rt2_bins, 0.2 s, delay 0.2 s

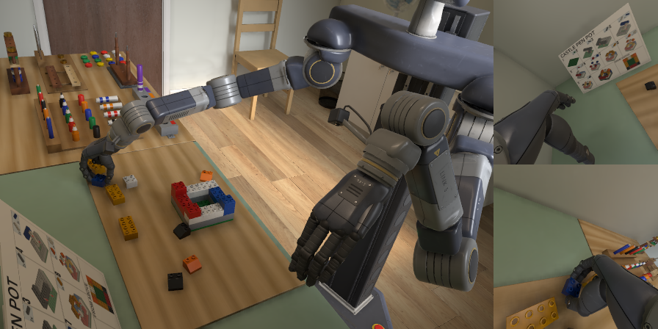R 609 -495 28, 0 0 -100, 60 -80 0, 32, tips 15 24 124, 24 70 125, 6 71 125, -10 40 66, -22 39 59. L 547 187 287, 0 0 -100, -100 0 0, 96, tips 15 12 123, 21 -106 124, 4 -106 125, -13 -107 122, -28 -104 102. Base. Camera 962 393 718, -61 -57 -55, -74 66 12

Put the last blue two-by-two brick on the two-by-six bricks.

0 124 133 145 128 128 132 221 129 141 124 127 124 126 127 126 126 129 128 126 128 128 127 128 128 128 128 128 128 0 128 128 128 128 128 128 128 128 128 128 128 128 128 128 128 128 128 128
